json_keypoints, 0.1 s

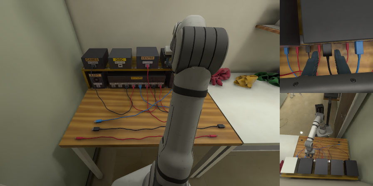R 578 -316 1013, 35 -13 -93, -34 -94 0, 33. Base. Head -21 41. Camera 2 119 1359, 70 -27 -66, -36 -93 0
{"arm": {"points": [536.2, -301.1, 1124.1, 587.1, -291.6, 1012.6, 569.0, -341.3, 1012.7]}, "base": [0.0, 0.0, 0.000], "head": [-0.370, 0.715]}

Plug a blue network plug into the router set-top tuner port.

{"arm": {"points": [520.2, -274.8, 1143.7, 570.1, -261.1, 1032.2, 556.4, -312.1, 1032.3]}}
